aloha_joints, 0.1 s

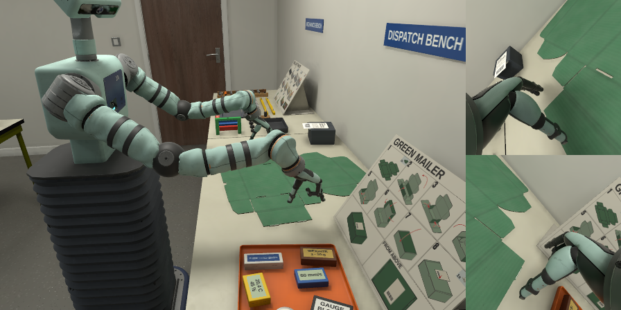R joints 54 24 -10 50 49 -74 25, 676 -277 78, -5 1 -100, 100 5 -5, 60, tips 13 -11 103, 13 88 104, 5 36 62. L joints 43 23 -12 73 48 -96 53, 601 248 59, -17 -3 -99, -98 -13 17, 81, tips 13 10 103, 18 -89 104, 3 -90 105. Torso joints 299. Base. Camera 459 -1060 585, 1 91 -41, 100 -3 -5
[0.745, 0.396, -0.211, 1.266, 0.840, -1.682, 0.931, 1.00, 0.013, 0.010, 0.103, 0.018, -0.089, 0.104, 0.003, -0.090, 0.105, 0.945, 0.425, -0.170, 0.865, 0.847, -1.292, 0.432, 0.74, 0.013, -0.011, 0.103, 0.013, 0.088, 0.104, 0.005, 0.036, 0.062, 0.299, 0.000, 0.000, 0.000]

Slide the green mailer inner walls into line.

[0.746, 0.396, -0.210, 1.269, 0.842, -1.687, 0.933, 1.00, 0.013, 0.010, 0.103, 0.018, -0.089, 0.104, 0.003, -0.090, 0.105, 0.982, 0.333, -0.142, 0.767, 0.800, -1.304, 0.370, 0.75, 0.013, -0.010, 0.103, 0.014, 0.089, 0.104, 0.005, 0.036, 0.062, 0.298, 0.000, 0.000, 0.000]
